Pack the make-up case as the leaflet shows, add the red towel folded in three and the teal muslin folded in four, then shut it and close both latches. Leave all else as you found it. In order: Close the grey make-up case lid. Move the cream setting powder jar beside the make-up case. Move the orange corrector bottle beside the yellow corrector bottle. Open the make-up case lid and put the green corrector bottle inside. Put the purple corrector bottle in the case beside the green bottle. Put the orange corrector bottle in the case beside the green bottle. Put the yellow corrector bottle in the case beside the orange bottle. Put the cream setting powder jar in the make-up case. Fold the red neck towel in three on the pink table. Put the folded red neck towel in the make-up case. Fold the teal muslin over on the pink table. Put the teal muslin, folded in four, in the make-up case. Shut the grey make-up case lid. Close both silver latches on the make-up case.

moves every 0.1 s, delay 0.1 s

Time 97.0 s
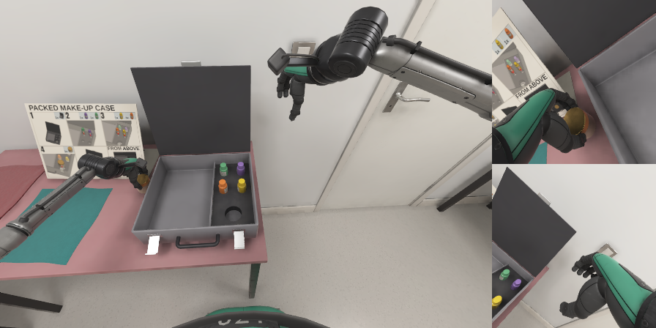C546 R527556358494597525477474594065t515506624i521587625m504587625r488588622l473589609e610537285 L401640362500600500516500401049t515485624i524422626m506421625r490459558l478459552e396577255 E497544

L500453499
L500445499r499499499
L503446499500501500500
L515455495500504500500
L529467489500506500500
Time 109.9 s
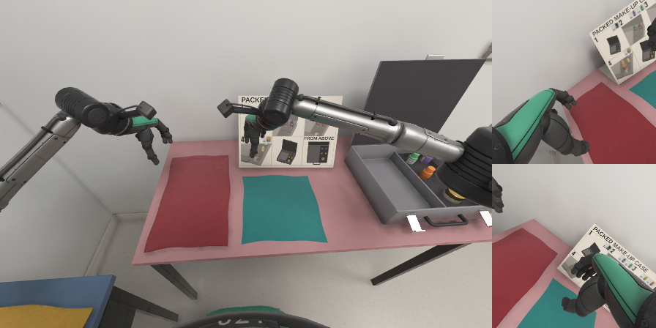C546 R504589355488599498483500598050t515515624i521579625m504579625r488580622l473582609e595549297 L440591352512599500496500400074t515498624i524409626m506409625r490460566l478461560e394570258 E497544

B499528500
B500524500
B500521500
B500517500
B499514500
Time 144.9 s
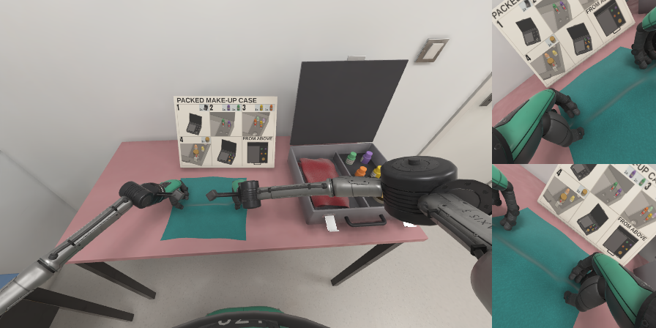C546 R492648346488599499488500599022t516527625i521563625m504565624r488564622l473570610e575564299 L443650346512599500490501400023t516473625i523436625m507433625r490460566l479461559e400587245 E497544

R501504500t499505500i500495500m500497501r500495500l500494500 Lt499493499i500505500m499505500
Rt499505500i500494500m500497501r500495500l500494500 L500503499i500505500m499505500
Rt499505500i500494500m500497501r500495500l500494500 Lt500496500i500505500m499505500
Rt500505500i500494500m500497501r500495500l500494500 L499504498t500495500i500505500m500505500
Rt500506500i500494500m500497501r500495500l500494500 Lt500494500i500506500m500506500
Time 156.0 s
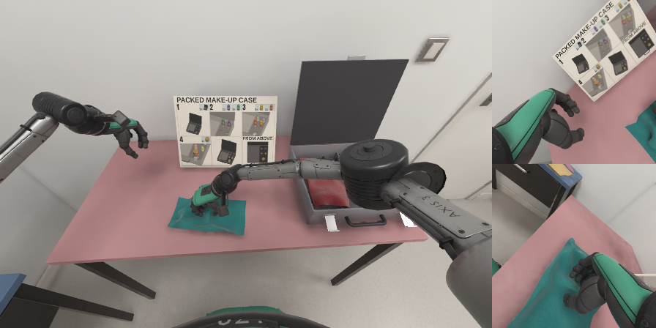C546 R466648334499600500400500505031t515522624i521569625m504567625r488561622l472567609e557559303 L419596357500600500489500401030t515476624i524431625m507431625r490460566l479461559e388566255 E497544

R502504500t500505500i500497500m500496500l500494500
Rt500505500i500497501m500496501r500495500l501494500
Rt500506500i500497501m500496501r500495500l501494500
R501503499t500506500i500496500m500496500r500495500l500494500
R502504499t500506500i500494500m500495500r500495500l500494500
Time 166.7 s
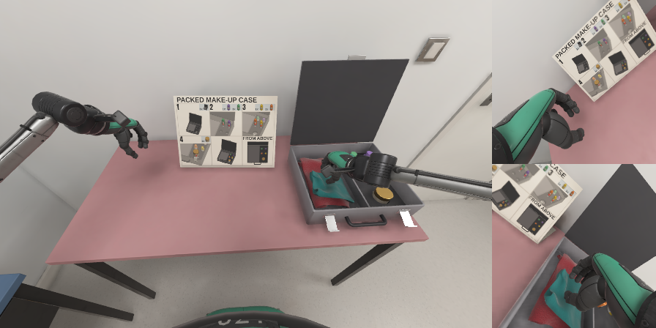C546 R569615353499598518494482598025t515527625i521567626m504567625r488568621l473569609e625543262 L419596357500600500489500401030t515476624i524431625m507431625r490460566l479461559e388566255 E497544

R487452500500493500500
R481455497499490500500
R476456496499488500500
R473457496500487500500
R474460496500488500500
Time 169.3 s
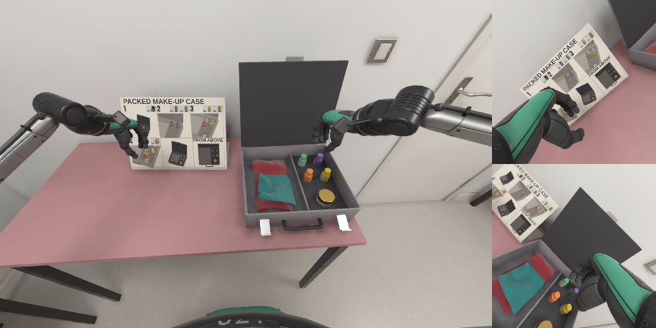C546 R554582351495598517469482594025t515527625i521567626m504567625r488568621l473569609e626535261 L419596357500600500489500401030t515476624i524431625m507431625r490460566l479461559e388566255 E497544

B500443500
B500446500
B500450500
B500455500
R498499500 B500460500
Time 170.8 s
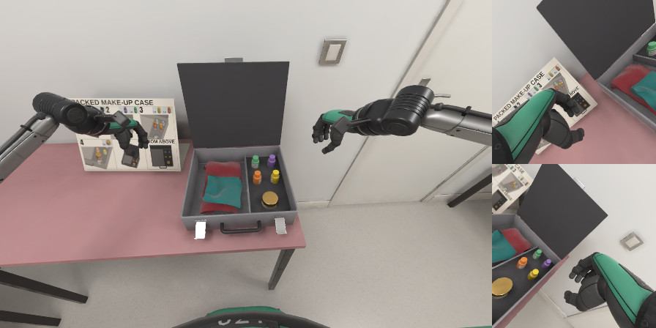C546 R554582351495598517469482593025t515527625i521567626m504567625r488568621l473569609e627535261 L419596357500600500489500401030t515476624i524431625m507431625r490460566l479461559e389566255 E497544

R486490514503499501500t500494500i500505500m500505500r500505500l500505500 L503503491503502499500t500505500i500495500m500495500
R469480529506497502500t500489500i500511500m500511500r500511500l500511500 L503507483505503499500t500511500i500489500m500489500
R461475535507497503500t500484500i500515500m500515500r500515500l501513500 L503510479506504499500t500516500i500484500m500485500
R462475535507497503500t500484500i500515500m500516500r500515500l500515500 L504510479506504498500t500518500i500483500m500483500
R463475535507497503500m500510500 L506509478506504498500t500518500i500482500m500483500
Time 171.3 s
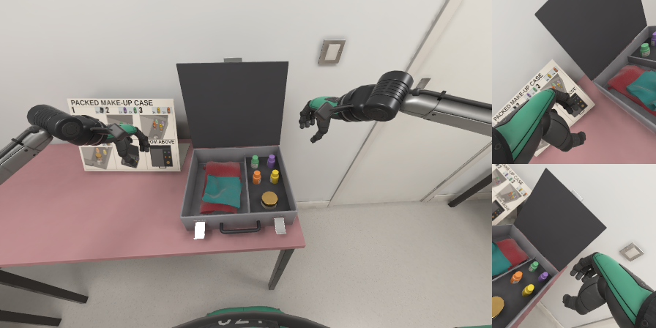C546 R544576360491597523467476591044t515518625i521577626m504577625r488578622l473579610e621535271 L420598352501600506485506401049t515485625i524421626m507421625r490460566l479461559e385565247 E497544

R464475535508497503500 L506509479506504498500t500517500i500483500m500482500
R464475535508497503500e474494530 L505509479506504498500t500516499i500485499m500484500
R463475535508497503500 L505509479506504498500
R463475535508497503500 L504509479506504498500
R463476535508497504500 L504509480506503498500
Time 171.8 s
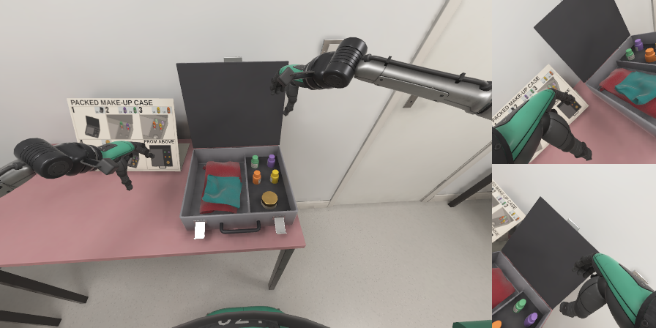C546 R524562379485593534464463585065t515507625i521586626m504586625r488587622l473588610e607533289 L423603341505598517479518404096t515510624i524396625m507395626r490460566l479461559e378556233 E497544

R465477533507497503500 L506509481506504498500i500498499
R468478532507497503500 L510508481506505498500e500497482
R467477532508497503500 L507508480506504498500e506523470
R465477534508497503500 L501510478506503499500e509527465
R466479536507497503500 L501510478506503499500
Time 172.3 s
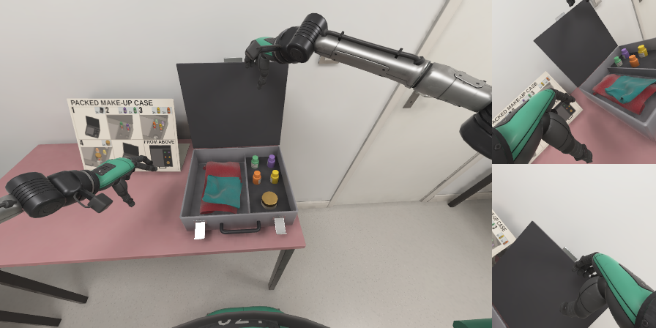C546 R505550396477587543461451578065t515506625i521587626m504586625r488587622l473588610e589531300 L427607331510595528473530409096t515512623i524398626m507394626r490460566l479461559e377551222 E497544

R470483539507498503500 L503510479506504498500
R480494539505499502500 L504510480506504498500
R490507537 L505510480506504499500
R498520524e472507502 L504506486504502499500
R501527505502500500500e498509501 L502502494
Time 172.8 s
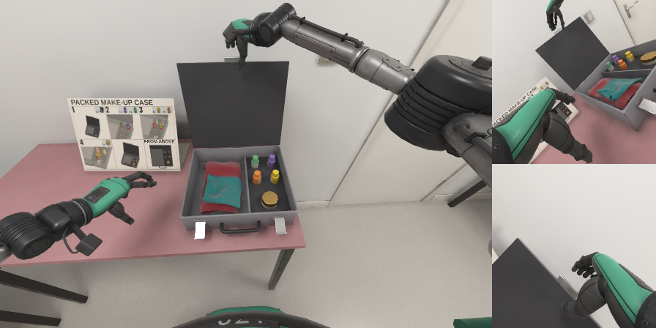C546 R491545416472583549461444573065t515506625i521587626m504586625r488587622l473588610e564530307 L429612320514591538467541415096t515512623i524398626m507394626r490460566l479461559e381557207 E497544

R504523486502499500500
R504513470502497501500
R504504461502496502500 L501500499
R503502457502496502500
R503503455502496501500
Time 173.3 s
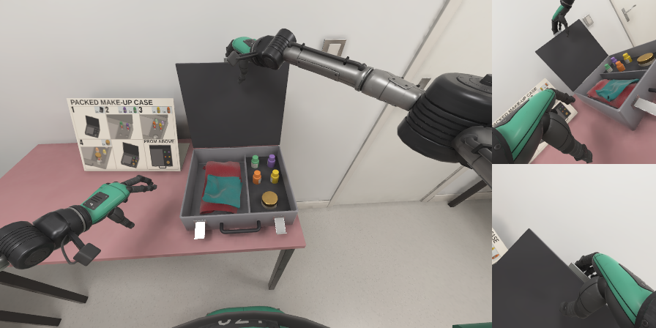C546 R492553407470580551459441569066t515506625i521588625m504586625r488587622l473588610e576535305 L429613319515591539467542415096t515512623i524398626m507394626r490460566l479461559e382557205 E497544

R502505454502495501500
R503509451501495501500i500498500e534513483
R503513448501494502500e533514481
R504517447502494502500i501498500e530518479
R503522448502494502500i501500500e526522478
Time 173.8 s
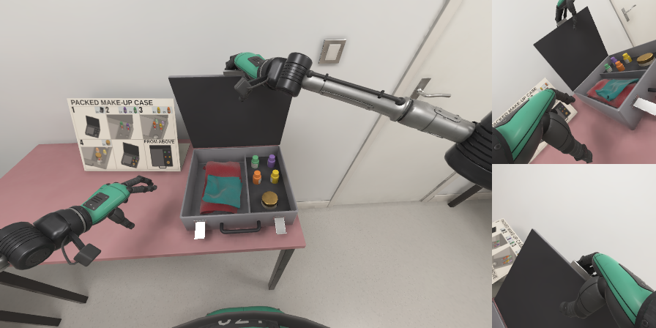C546 R493557382463577552455436563065t515506625i521587625m504586625r488587622l473588610e595543297 L429613319515591539467542415096t515512623i524398626m507394626r490460566l479461559e382557205 E497544

R503525450502494502500e524523476 L500499500
R503530451502494502500i500501500e522525474
R503534454502494502500e519525473
R503537457502494502500
R503541461502494501500t499502500
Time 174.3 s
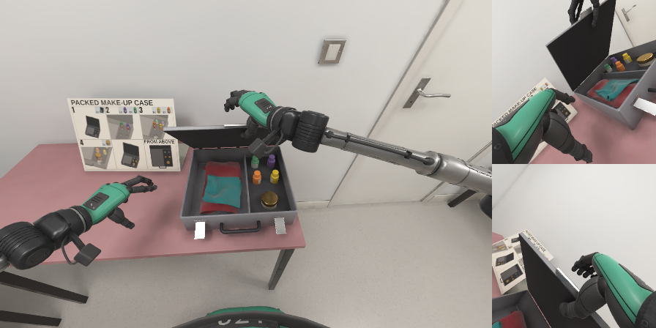C546 R495571356455573551452432555066t516505625i521587626m504586625r488587622l473588610e607556284 L429613319515591539467542415096t515512623i524398626m507394626r490460566l479461559e382557205 E497544

R502544464502494502500
R502546467502494502500
R501547470502494502500
R498545473502494502500
R495541476502493503500
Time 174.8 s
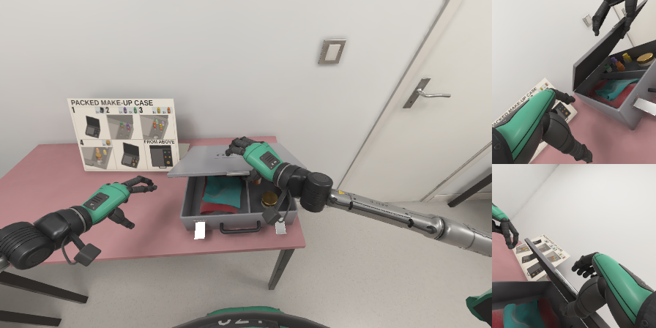C546 R496593338447569549449428547065t515506625i521587626m504586625r488587622l473588610e611572267 L429613319515591539467542415096t515512623i524398626m507394626r490460566l479461559e382557205 E497544

R492538478502493503500
R491536479502493503500t500502500
R492531482502495502500
R496524488
R499517493
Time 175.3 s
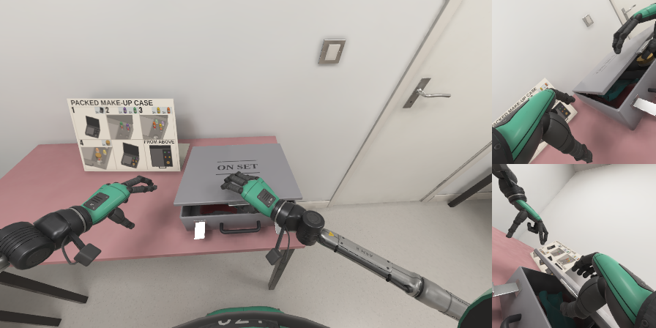C546 R493613327438564546448423538065t515507624i521587626m504586625r488587622l473588610e602591246 L429613319515591539467542415096t515512623i524398626m507394626r490460566l479461559e382557205 E497544

R500512496
R500509498
R500506499
R500507500
R499507500t501497500
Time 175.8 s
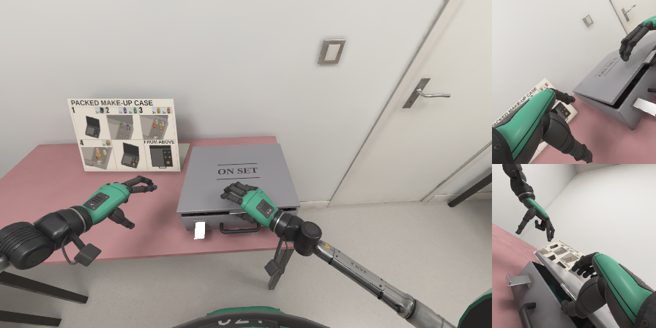C546 R493619324438564546449423538061t514511624i521587626m504586625r488587622l473588610e598595239 L429613319515591539467542415096t515512623i524398626m507394626r490460566l479461559e382557205 E497544

R498508500t501495500
R498509500t502492500
R498511500t502490500
R498512500t503487501
R504512494t503484501
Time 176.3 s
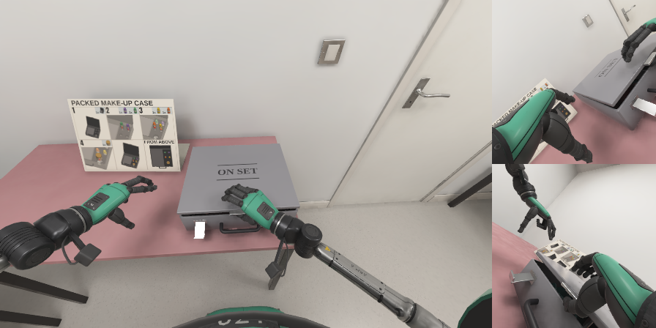C546 R493621324439564546448423538055t513517623i521587626m504586625r488587622l473588610e597596238 L429613319515591539467542415096t515512623i524398625m507394626r490460566l479461559e382557206 E497544

R513512485t504480501e495503469
R513509484t504474501e497501471
R507503492t501488500e498500486
Rt499503500e499500498
Rt498508500
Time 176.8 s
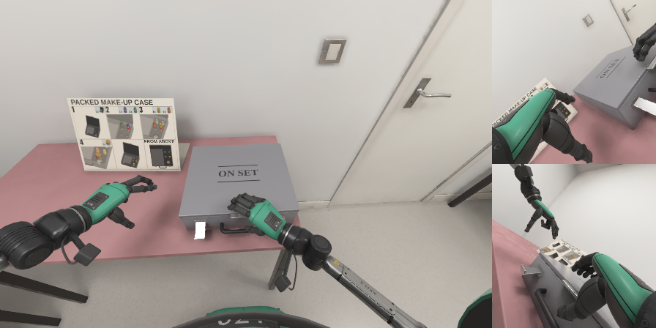C546 R498624318439564546448423538073t517498624i521587626m504586625r488587622l473588610e596596228 L429613319515591539467542415096t515512623i524398625m507394626r490460566l479461559e382557205 E497544

hold
R500499500
hold
hold
hold
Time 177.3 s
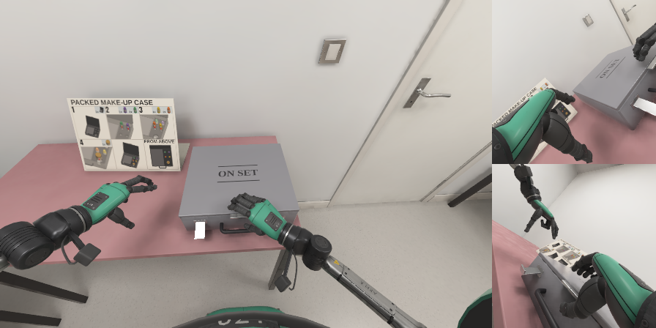C546 R498624318438564546448423538066t515506624i521587626m504586625r488587622l473588610e596596227 L429613319515591539467542415096t515512623i524398625m507394626r490460566l479461559e382557205 E497544

R509498495499505500500t500499500i500501500m500502500r500502500l500503499 L513506495505500498500
R517497491499511500500t500494500i500507500m500508500r500507500l500507497 L527513489510500496500
R521496488499514499500t500488500i500512500m500513500r500513500l500510496 L535514487513500495500
R522496488499515499500t500486500i500516499m500516500r500516500l499513494 L536513486513500495500
R522496489499515499500t500487499i500512499m500513500r500510500 L536514487513500495500
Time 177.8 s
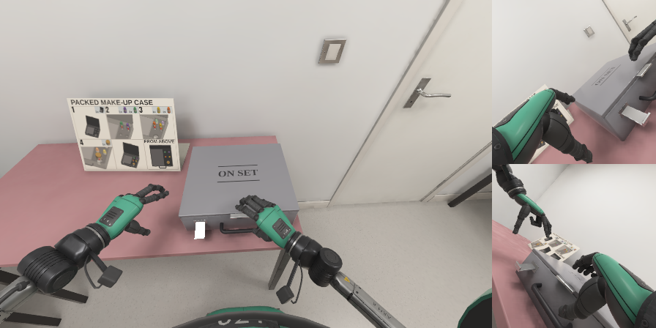C546 R506623315447565554454424547084t515498624i522596626m504596625r488597622l473593608e596594217 L441618315520583551470555422096t515512623i524398625m507394626r490460566l479461559e391569198 E497544

R521498490499515499500r500507500 L535515488512500495500
R522500492500514499500l499506497 L534516489512500495500
R524505495500514500500l499506497 L533517490511500495500
R526514500501513500500 L532521493509497496500
R525522507502511500500 L529524498506494497500
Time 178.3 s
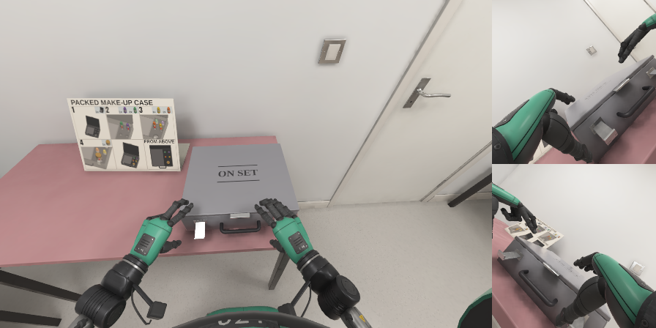C546 R519624311463566565468425558096t515488623i521604625m504607625r488607622l472603603e582591194 L460626310526568568475573436096t515512623i524397625m507394626r490460566l479461559e410583189 E497544

R519521516502507501500e463508501 L522521507504494498500
R511515522501504501500e481513514 L514514517502496499500
R505509525500502500500 L506508522
R501504524499501499500 L501503522
R498494519496500498500 L499493518496500501500
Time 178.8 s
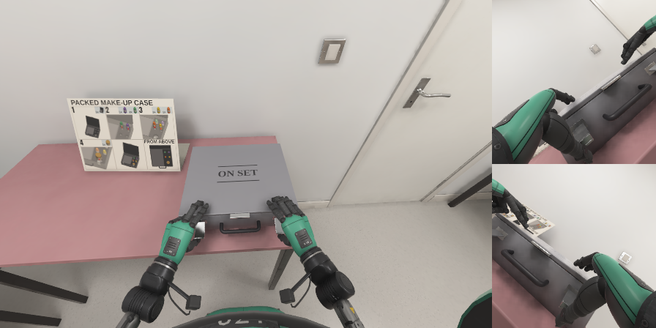C546 R526632321469565570474424559096t516486623i521604625m504607625r488607622l472604602e566595195 L468634316522564573482577438096t516515622i524397625m507394626r490460566l479461559e426594191 E497544

R498485514493500497500 L500486514492500503500
R498484511491500496500t498507502 L502485511489500504500t498493503
R499489509489500495500t497510503 L502489509488500504500t498491503
R499494507487500494500t497510503 L502493508487500504500t499491503
R499496506487500494500t497508503 L501494507487500504500t499492503
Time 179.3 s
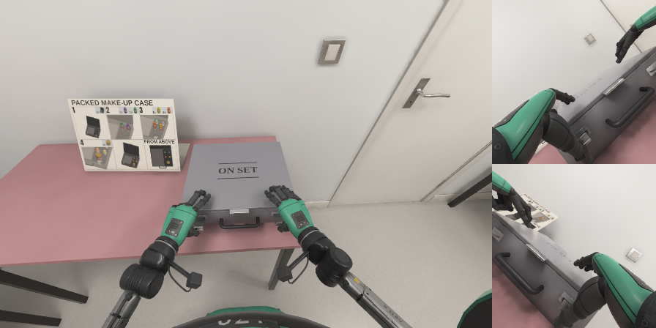C546 R525627327473577559470436570096t516486622i521604625m504607625r488607622l472604602e596593215 L469629322518577561478564426096t515516622i524397625m507394626r490460566l479461559e429596195 E497544

R499497505487500494500t497506502 L500495507487500504500t500491503
R499498506487500494500 L501496508487500504500
R499499508487500494500 L502497508487500504500t501493502
R499499509487499494500t500503501 L502498509487500504500
R499499509487499494500 L501498509487500504500t501497501e500509527
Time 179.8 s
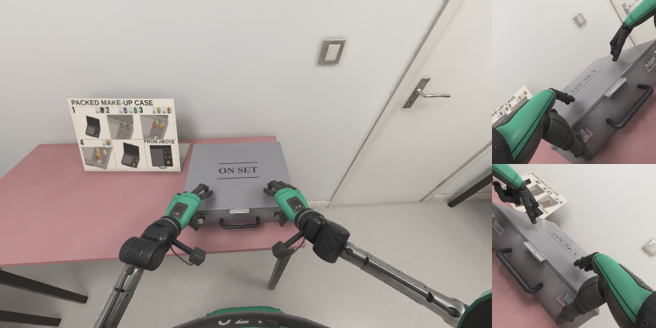C546 R524626329482590539465457583096t514490624i521604625m504607625r488607622l472604602e610586237 L469628324512590541474543414096t514508624i524397625m507394626r490460566l479461559e434601202 E497544

R498498509487500494500 L501498509487500504500t501500500e493507531
R498497509488500494500t501500500 L500497509487500504500t500501500
R498497509488500495500t501499500e494497528 L500497509487500504500t500502499
R498497509488500495500t501497499 L500497510487500503500t500503499
R499497509489500496500t500497499 L501497509489500503500t500503499
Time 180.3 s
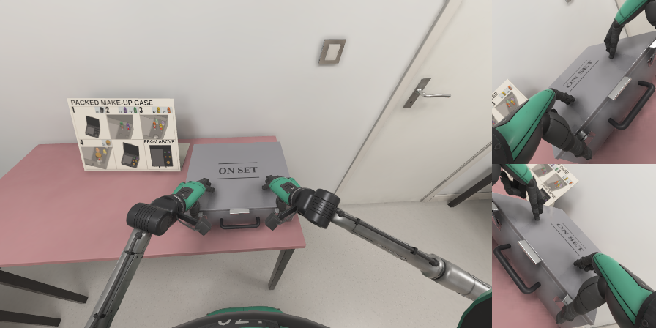C546 R524625333492598518461481590096t515491624i521604625m504607625r488607622l472604602e609584252 L470627328505598519472519406096t515509624i524397625m507394626r490460566l479461559e434605217 E497544

R499499505493499497500t500498499i500503499m500499500 L501498506493500502500t500503499
Ri500502499
R500503500 Lm499500500
hold
Lm499500500
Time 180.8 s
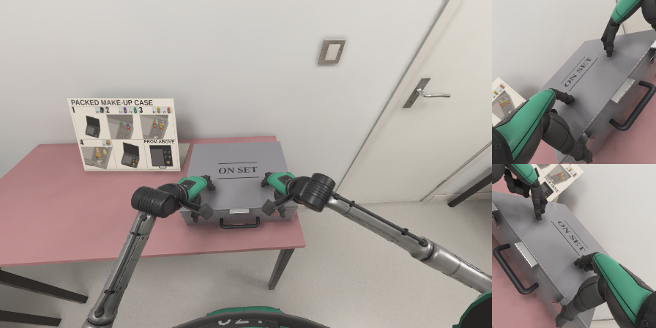C546 R523624334495599510459489591096t515488623i522605624m504607625r488607622l472604602e606583259 L470626330503599511472511405096t515512623i524397625m507394625r490460566l479461559e435606226 E497544

Rm501499501
R500504500t500507502i499492501m500495501r500497500l500498501 Lt500491501i500502500m500504500
R500507500t500512502i499486502m500489501r500491500l501494503 L499503501t500486501i500508500m500509500
R500511500t500509502i500485501m500486501r500489500l501492504 L499505501t500484501i500510500m500513500
R500511500t500499500i500487500m500486501r500489500l500494503 L499506501t500501501m500513501
R501511500i500486500m500486501r500489500l500495503 L499507502i500511500m500514501
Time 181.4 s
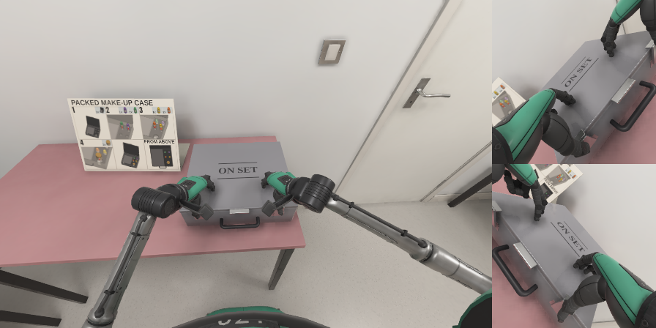C546 R523624335494599512459486590090t515495624i521597625m504604624r488597622l473598606e606584259 L470626330504599512472512405085t515500624i524403625m507398624r490460566l479461559e435606226 E497544

R501512500i500486501m501486501r500489500l500493503 L499509502i500513500m500514501
R502512500i500491501m501486501r500490500l500492503 L499510502i500513501m499514501
R502513499i500491501m501487501r500496500l500493502 L499511501t500501500i499507501m499513501
R502513500495501498500m500487501r500497500l500495500 L499512501m499513501
Rm500487501l500496500 Li499505500m499513500
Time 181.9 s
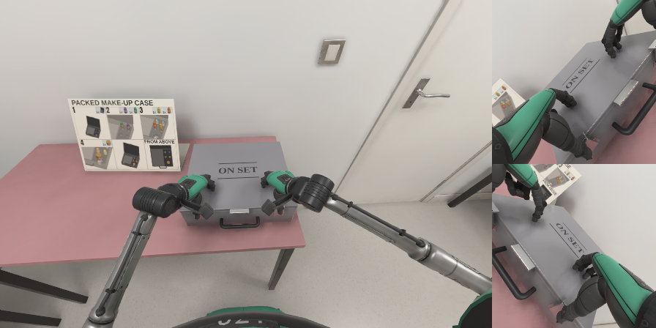C546 R522624337493599514460485590088t515492624i521592625m504598625r488584622l472587610e605584259 L470626332504599514472515405087t515509624i524410625m507404625r490460566l479461559e435606227 E497544

R503514500 L498512501t500499500
R503514499m500487500
Ri500493500 Li500506500m500513500
L498513500m500512501
Rm500487501
Ri500492501 Li499507501
Lt499489503i499505501m499504501
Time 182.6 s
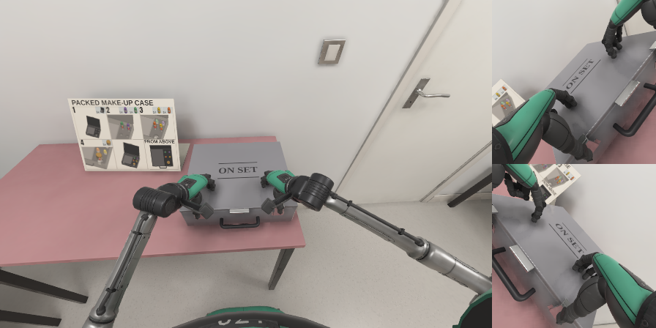C546 R522624337493599514460485590086t515491624i521590625m504594624r488583622l472584609e605584260 L470626333505599515472516405086t516510623i525411625m507407624r490460566l479461559e435606227 E497544

Lt499476503i498511500m499510500r500500497l500500498
Ri500493500 L498512499t500464502i498517499m499516499
R503514498i500494500 Lt501465501i498519499m499518499r500500497l501500497
Rm500499500 Lm499517499r500500497
Ri500493500 L499513501t500468499i498519499m499514499r500500497l501499498
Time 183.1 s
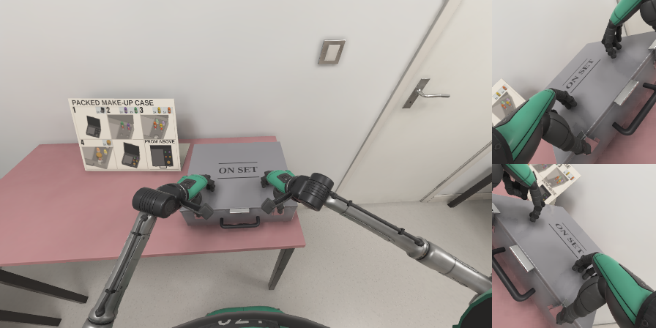C546 R522624338493599514460485590086t515491624i521590625m504594625r488583622l472584609e605584260 L470626333505599515472515405074t516501626i524413625m507411624r490460564l479461557e435606227 E497544

Lr500500497l500500498
Ri500492501m500498501 Lt500468498m500510499r500500497l500500498
Rm500498501
Lr500499497l500499498
Ri500492501m500498501
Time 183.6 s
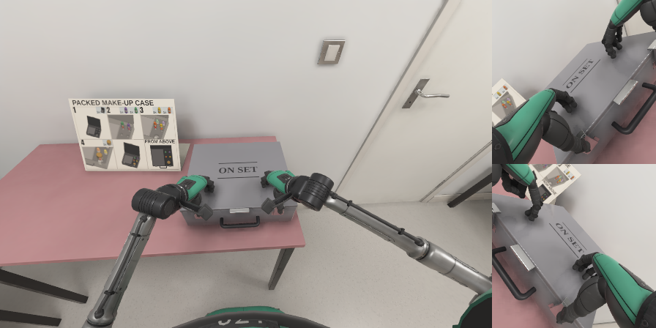C546 R522624338493599513460485590088t515492624i521592625m504597624r488583622l472584609e605584260 L470626332505599515472516405067t517499626i523414625m506420623r490460560l479461554e435606227 E497544

Rt500504501i500496501r500504500l500505500
Rt501517503i499490501m500494501 Lr500499498l500499499
Rt501529502i499483500m500491500
Rt501534501i499479500m500489501
R503502498t501527501i500484501m500491501r500504500l500502499 L499501499t500476500i499513500m500501502r500500501
R504487495t500509501i500498502m500501501r500511501l500508497 L498485494t499494501i500498502m500488503r500500503l500501501
